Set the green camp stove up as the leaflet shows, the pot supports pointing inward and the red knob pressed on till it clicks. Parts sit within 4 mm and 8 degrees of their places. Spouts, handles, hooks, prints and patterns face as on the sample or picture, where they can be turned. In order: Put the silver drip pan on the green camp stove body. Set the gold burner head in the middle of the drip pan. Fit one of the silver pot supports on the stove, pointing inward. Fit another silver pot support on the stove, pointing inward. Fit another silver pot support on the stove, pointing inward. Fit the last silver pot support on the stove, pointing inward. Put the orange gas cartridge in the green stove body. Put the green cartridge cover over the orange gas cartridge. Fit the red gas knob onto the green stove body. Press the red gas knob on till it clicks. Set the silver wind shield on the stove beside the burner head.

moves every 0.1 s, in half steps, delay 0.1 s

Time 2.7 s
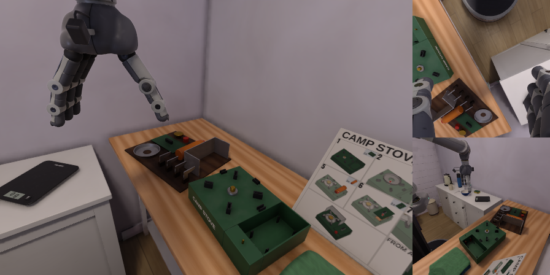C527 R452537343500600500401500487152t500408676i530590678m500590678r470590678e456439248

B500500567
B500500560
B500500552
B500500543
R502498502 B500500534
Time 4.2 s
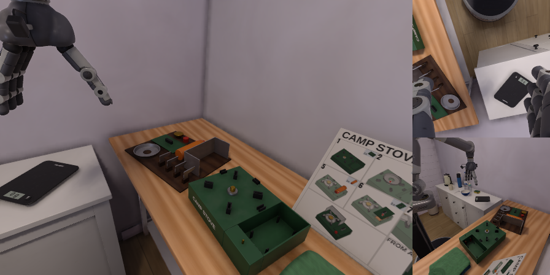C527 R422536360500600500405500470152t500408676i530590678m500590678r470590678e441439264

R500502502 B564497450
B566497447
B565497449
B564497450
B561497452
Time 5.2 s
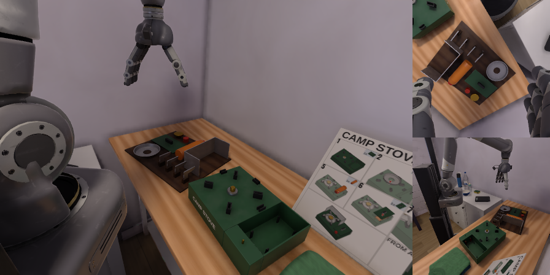C527 R461537423500600500400500505152t500408676i530590678m500590678r470590678e446439328

R496498496 B513499491
hold
hold
R500498498
hold
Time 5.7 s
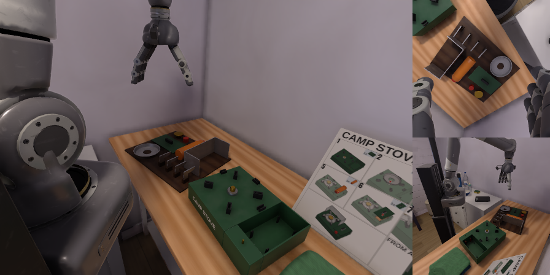C527 R463536427500600500400500507152t500408676i530590678m500590678r470590678e448439334

hold
hold
hold
R496512504t500507500i500493500m500493500r500493500
R489528507t500512500i500488500m500488500r500488500
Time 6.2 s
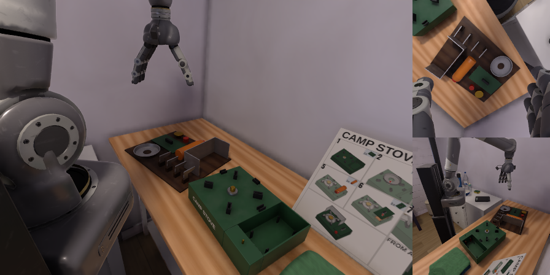C527 R464537427500600500400500507152t500408676i530590678m500590678r470590678e448439334

R480550514i500489500m500489500r500489500
R472572521t500502500i500501500m500501500r500501500
R465588524t500498499i500499499m500499499r500499499
R463594528t500501499
R463596526502500502500
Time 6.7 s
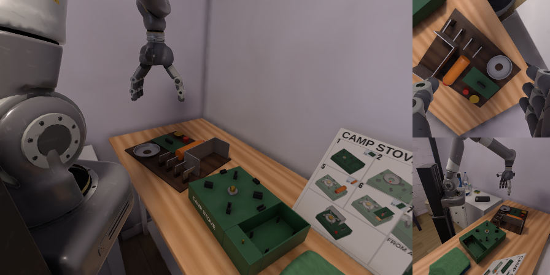C527 R457555432500600499400500507140t500416676i530580678m500580678r470580678e449442343

R463598526t500505501i500499501m500499501r500499501
R463598528t500510502i500495501m500495501r500495501
R463596528t500501500i500499500m500499500r500499500
R463596528
R465596528
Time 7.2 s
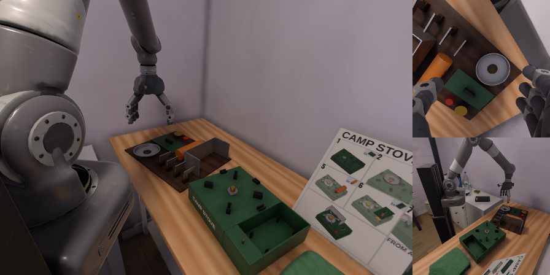C527 R446582440499600499400499507129t500423677i530576678m500576678r470576678e450451360

R465596526502500502500
R467592523i500501500m500501500r500501500
R476578520
R483562512
R491542507
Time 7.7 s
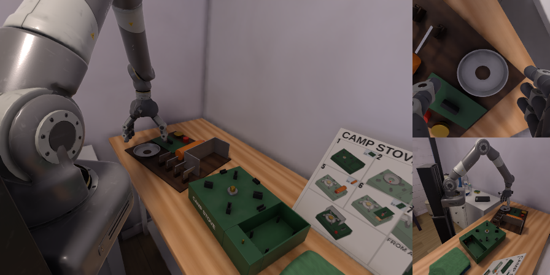C527 R438606446498600499400499507133t500420676i530578678m500578678r470578678e448465378

R498526504
R500512500
hold
hold
hold
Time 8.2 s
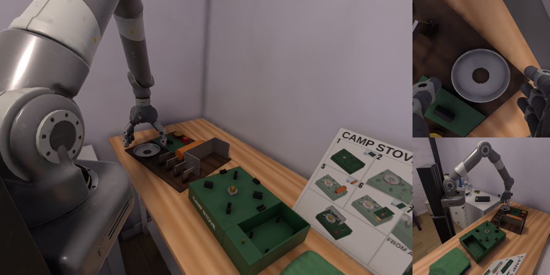C527 R437611447498600500400498507133t500421676i530578678m500578678r470578678e448469381

R500510502
R500520502
R498530502
R498534500
R500528500
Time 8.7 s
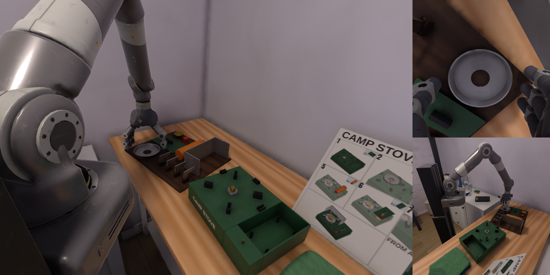C527 R437616447498600500400498507133t500420676i530578678m500578678r470578678e448471383

R502520500
hold
R500502500
hold
Rt500509500i500492500m500492500r500492500
Rt500512500i500488500m500488500r500488500
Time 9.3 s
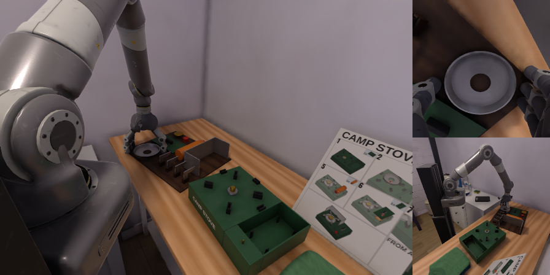C527 R437620447498600500400498507133t500421676i530578678m500578678r470578678e448474386

Rt500511500i500488500m500488500r500488500
Rt500507500i500488500m500488500r500488500
Rt500493500i500488500m500501500r500488500
Ri500488500m500501500r500488500
Rt500502501i500501500m500497500r500501500
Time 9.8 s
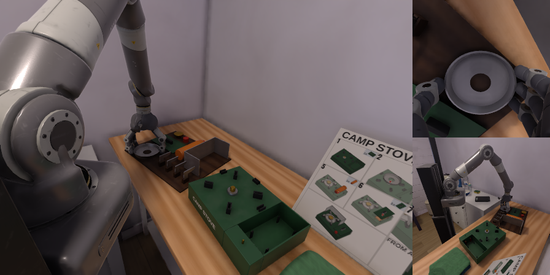C527 R437620447498600500400498507118t500426676i530559678m500568678r470559678e448474386

Rt500514502i500503501m500493501r500501501
Rt500520502i500502501m500490501r500499501
Rt500514501i500496500
Rt500516500i500489499m500484500r500490499
Ri500488499r500489499
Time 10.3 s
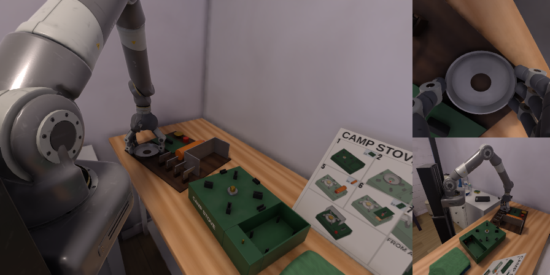C527 R437620447498600500400498507113t500430677i530560679m500567678r470559679e448474385

hold
Rt500518501i500492500r500493500
hold
R500494500
R500488500
R500478500
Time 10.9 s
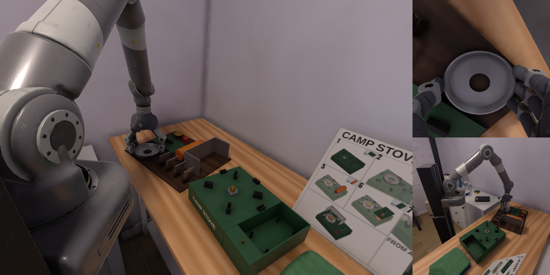C527 R437619447498600500400498507113t500428676i530557678m500565678r470557678e448474385

R500468500
R500468500
R500478500
R500490500
hold
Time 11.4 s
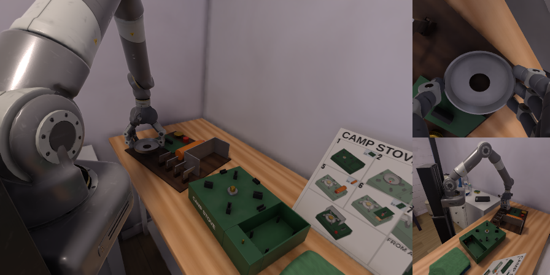C527 R437613447498600500400498507113t500428676i530557678m500565678r470557678e448470382

R500498500
hold
hold
R500488498
R502470496
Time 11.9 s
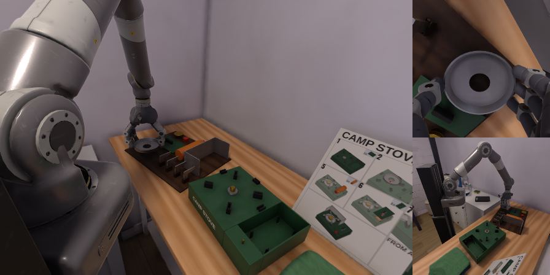C527 R437612447498600500400498507113t500428676i530557678m500565678r470557678e448470382

R511446489500502500500
R524428480500506500500
R544432462500514500500
R564450442500520500500
R575472434500524500500
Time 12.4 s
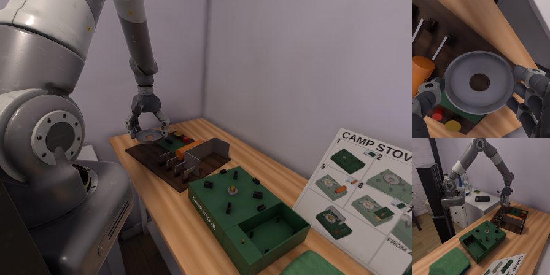C527 R444597441498600501401498515113t500428676i530557678m500565678r470557678e450460372

R580488430498526500500
R582496430498526500500
R582496430500526500500
R582496428500526500500
R582496428498526500500
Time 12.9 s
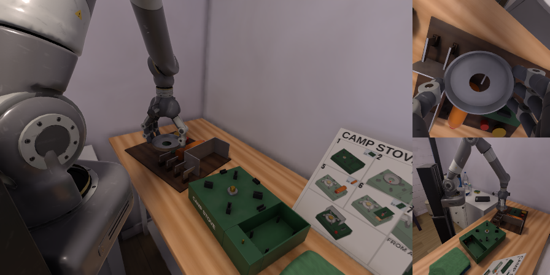C527 R466594421498600502408498538113t500428676i530557678m500565678r470557678e457450358

R582498428498524500500
R582498428498524500500
R582496428498526500500
R580496428500526500500
R580496430500526498500
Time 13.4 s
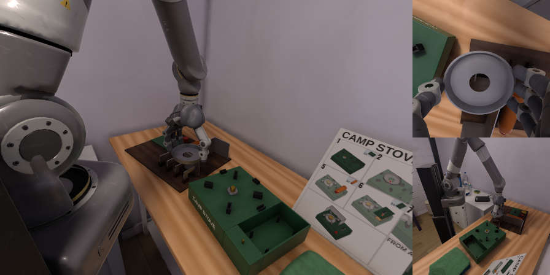C527 R489593402498600502420498560113t500428676i530557678m500565678r470557678e463446347

R582496430498526498500
R582498430498524500500
R580498428498524500500
R580498430500526500500
R575502436500524498500
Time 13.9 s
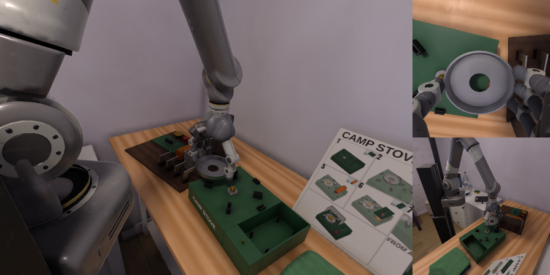C527 R512592382499600502437498577113t500428676i530557678m500565678r470557678e469445339

R564510444498520498500
R547516459498514500500
R529518477500508500500e517510510
R513516489500504498500e509508513
R502510496
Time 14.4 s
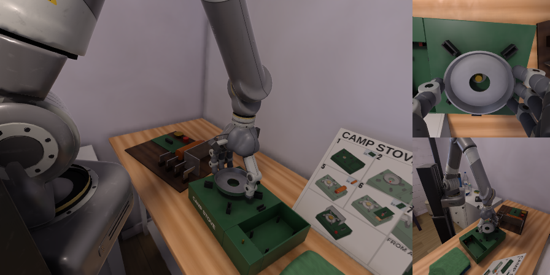C527 R525596370499600502448498586113t500428676i530557678m500565678r470557678e476447337

hold
hold
hold
hold
hold
R498508500
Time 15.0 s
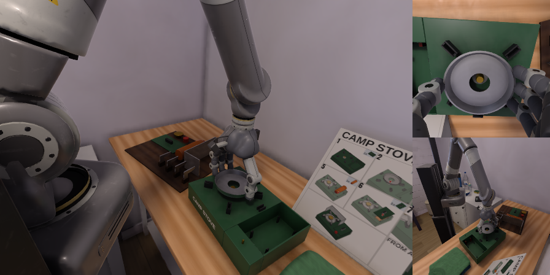C527 R525597370500600502449498586113t500428676i530557678m500565678r470557678e477448338

R498518502498500500500
R500524502
R500526502
R500524500
R500518498
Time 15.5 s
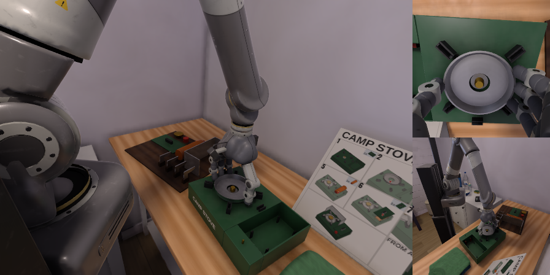C527 R525602370500600501449499586113t500428676i530557678m500565678r470557678e479450341

R500510500
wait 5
Rt500509501i500497500m500494501r500497500
Rt500499500i500500501m500500501r500499500
Rt500498500i500502500m500501500r500502500
Rt500497500i500503500m500502500r500503500
Rt500497500i500504500m500504500r500504500
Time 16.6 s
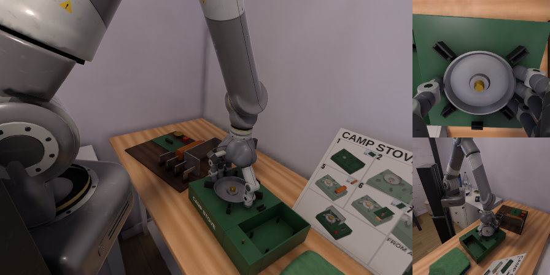C527 R525604370500600501449499586116t500426676i530559678m500566678r470558678e481451342

Rt500494500i500511500m500508500r500512500
Rt500494500i500514500m500509500r500515500
Rt500498500m500505500
Rt500501500
hold
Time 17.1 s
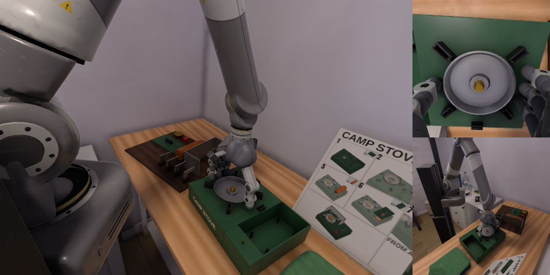C527 R525604370500600501449499586130t500421676i530573678m500575678r470573678e481451342

Rt500501500
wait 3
R500486500
R498472504t500501500
R489462525500502502500
R479460550500504502500t500505500i500496500m500496500r500496500
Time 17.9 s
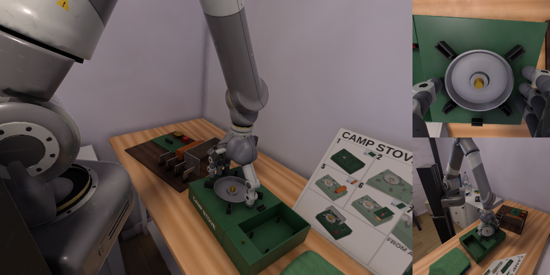C527 R525601371500600501449499586129t500423676i530574678m500575678r470574678e479450341

R468472577502506500500t500512500i500488500m500488500r500488500
R460486594502506500500m500488500r500488500
R457494600500506502500t500509500i500488500m500488500r500488500
R459498602500506502500t500506500i500488500m500488500r500488500
R459498600502506500500t500505500i500488500m500488500r500488500
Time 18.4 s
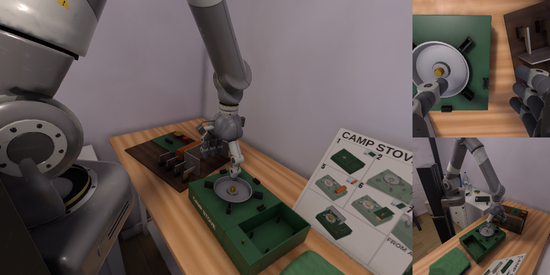C527 R516595392499600501453498588106t500433676i530562678m500563678r470562678e472449347

R457498600502508500500t500506500i500488500m500488500r500488500
R457496600502508500500t500508500i500488500m500488500r500488500
R457496600504506500500t500510500i500495500m500495500r500495500
R457496600504506500500t500510500i500495500m500495500r500495500
R457498600502508500500t500510500i500497500m500496500r500497500
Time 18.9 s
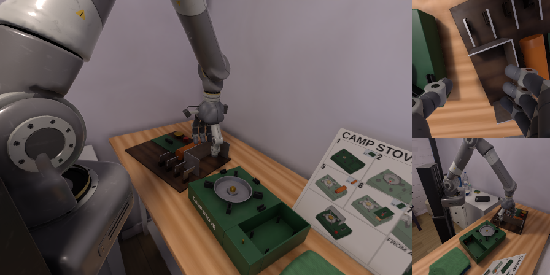C527 R504594420499600502460497591081t500442676i530546678m500546678r470545678e467455360

R457498602502508500500t500501500i500499500m500499500r500499500
R459498600502506500500t500504500i500497500m500497500r500497500
R459496600502506500500t500503500i500498500m500498500r500499500
R457498600504506500500t500505500
R455500600504506500500t500505500
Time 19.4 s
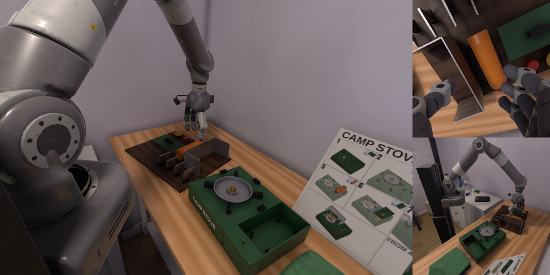C527 R492593448499600503466497594069t500450676i530542678m500543678r470543678e462464374

R455502598502506500500t500501500r500499500
R454514596502506500500t500506499i500497499m500497499r500496499
R452528591504506500500t500503500i500500499m500500499r500499500
R451544581t500504500i500498500m500498500r500498500
R450552569502502500500t500500501i500502500m500502500r500502500
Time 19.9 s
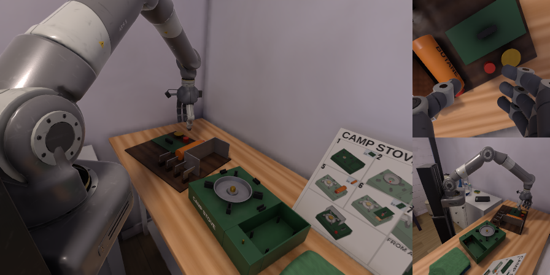C527 R479596475499600504472495596061t500455675i530540678m500541677r470540678e456480388

R458554552r500501500
R468548537t500499500m500501500
R480532522
R489518513
R495508506
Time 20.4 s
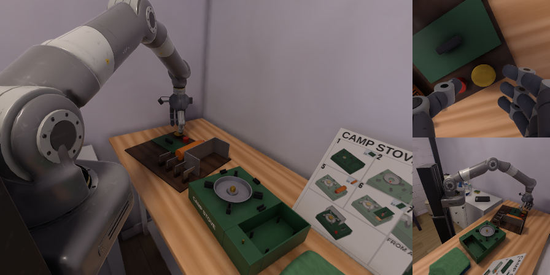C527 R469609488499600504473495596063t500456676i530542678m500542678r470542678e452496398

hold
hold
hold
R502510500
R502522500
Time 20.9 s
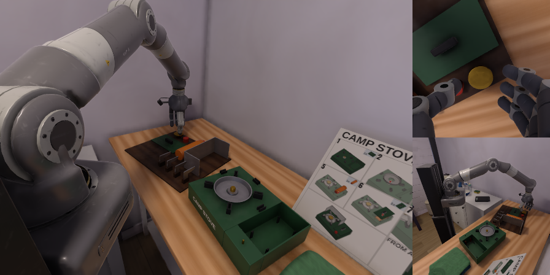C527 R468610489499600505473495596063t500455676i530542678m500542678r470542678e451497398

R500532500500498500500
R500534500
R500528500
R500518500
R500510498
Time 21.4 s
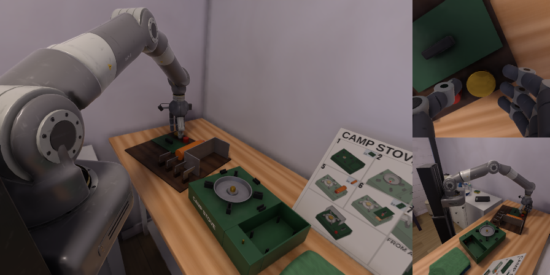C527 R468617489498600505472495596063t500455676i530542678m500542678r470542678e452502400

hold
hold
Rt500504500i500496500m500496500r500496500
Rt500512500i500488500m500489500r500488500
Rt500512500m500489500
Rt500512500i500488500m500489500r500488500
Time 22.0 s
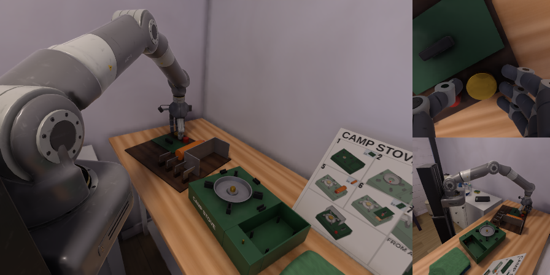C527 R468619489498600505472495596056t500459676i530539678m500538678r470538678e452503400

Rt500500499i500502500m500501500r500501500
Rt500503499i500502500m500499500r500502500
Rt500507497i500501499m500496498r500501499
Rt500510497i500497499r500498499
Rt500511497i500495499m500492498r500495499
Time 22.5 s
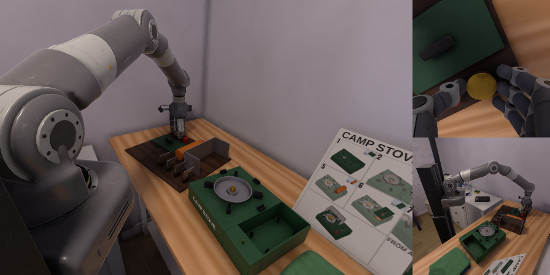C527 R468619489498600505472495596046t500465676i530533678m500535678r470531678e452502400

Rt500509498m500490498
Ri500497500r500496500
Ri500498500m500488498
Ri500498500r500498500
Rt500508499m500487498
hold
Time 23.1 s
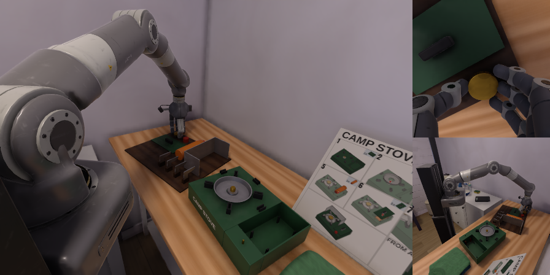C527 R468619489498600505472495596044t500468675i530527677m500536678r470526677e452503400

hold
R498498500t500510498i500499500m500487498r500499500
hold
hold
Ri500498500m500485497r500498500
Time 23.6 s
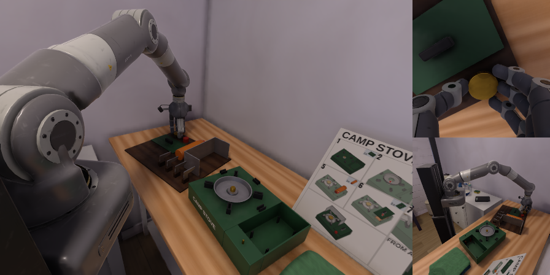C527 R468618489498600505472495596044t500469675i530526677m500536679r470525677e452502400

hold
R500496500
R500488500
R500478500
R500468500
R500468500
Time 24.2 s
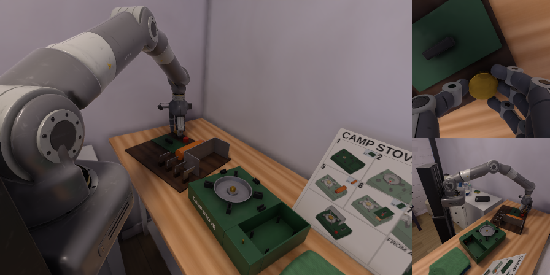C527 R468615489498600505472495596044t500469676i530524677m500536679r470523677e452501399

R500476500
R500488500
hold
hold
hold
R507492493
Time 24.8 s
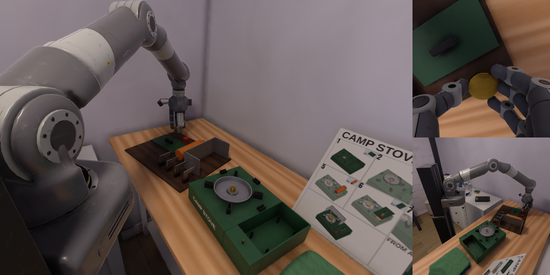C527 R468611489499600505472495596044t500469676i530524677m500536679r470523677e452498398

R516480482
R532462467
R543448454
R552438443m500484496
R557436434e517428454
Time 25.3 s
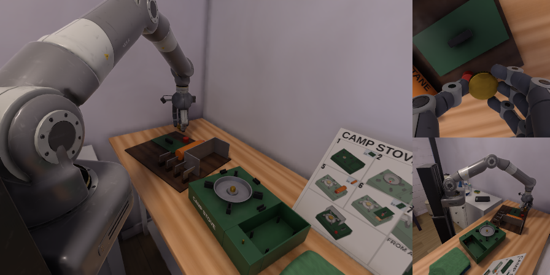C527 R474604482499600506472494596044t500469676i530524677m500536679r470523677e454488393

R556442425e515430449
R553454419e518434448
R552468411e520440446
R548480405500498502500e520444444
R543492400
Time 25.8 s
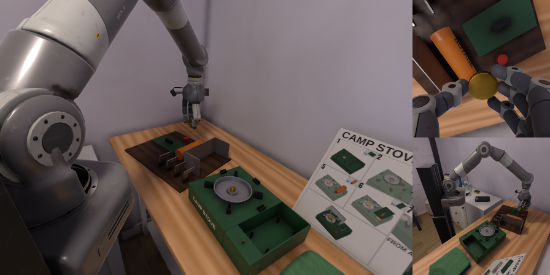C527 R489590461498600506472494596044t500469676i530524677m500536679r470523677e460469379

R541498398500498500500
R539502398498496500500
R539500400
R539500400500498500500
R539502398
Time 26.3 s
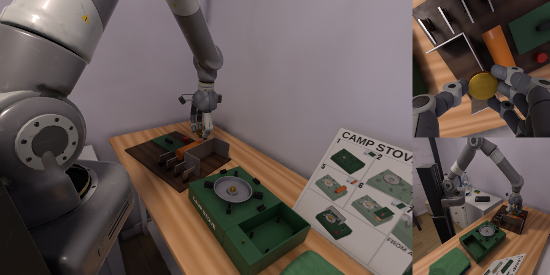C527 R501589433498600507469493595044t500469676i530524677m500536679r470523677e465456363

R539502398500498502500
R539502400
R541500400500498500500
R539500398500498500500
R539500398500498502500
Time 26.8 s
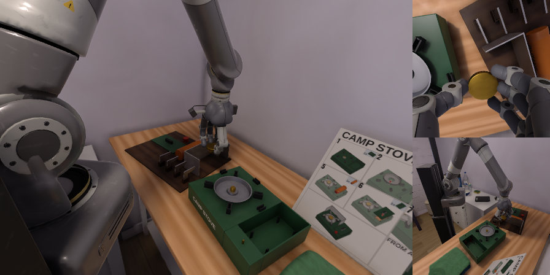C527 R512590405497600508468491594044t500469676i530524677m500536679r470523677e469449348

R541502400498498502500
R541504402498498500500
R536508407500498500500
R528512423500498500500
R522518440
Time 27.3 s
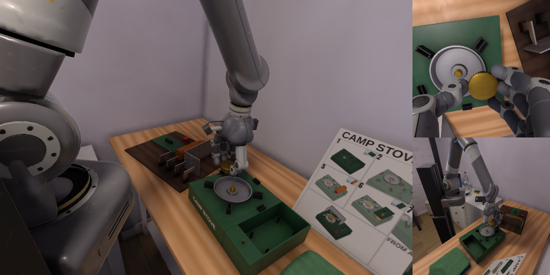C527 R523591378496600509466490593044t500469676i530524677m500536679r470523677e474446336

R514520465
R506518485
R503510494
hold
hold
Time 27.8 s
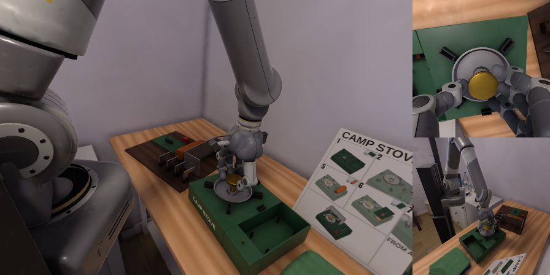C527 R526595368496600508465491593044t500468676i530524677m500536679r470523677e478447334

hold
R498506502
R496512502
R498516502
R500518500502500498500
R500516500
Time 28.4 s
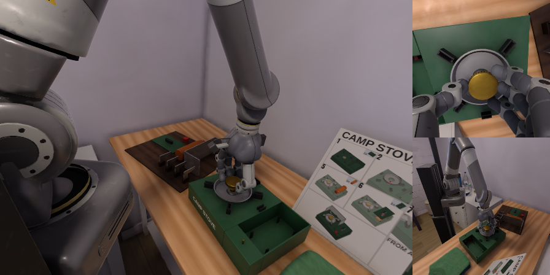C527 R526598369496600508465491593044t500468676i530524677m500536679r470523677e479448335

R500512500
R500506500
hold
hold
Rt500507499m500487497
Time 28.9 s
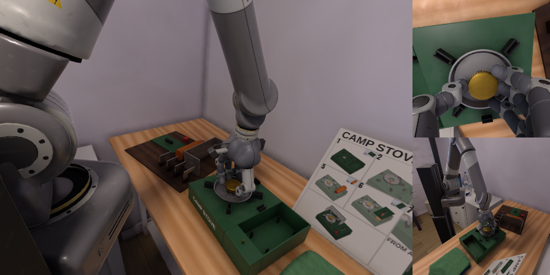C527 R526601369497600509465490593044t500468676i530524677m500536679r470523677e481449336

R500500500t500502500m500496499
Rt500499500i500501500m500501500r500501500
Rt500498500i500502500m500502500r500503500
Rt500497500i500504500m500503500r500504500
Rt500496500i500505500m500504500r500505500
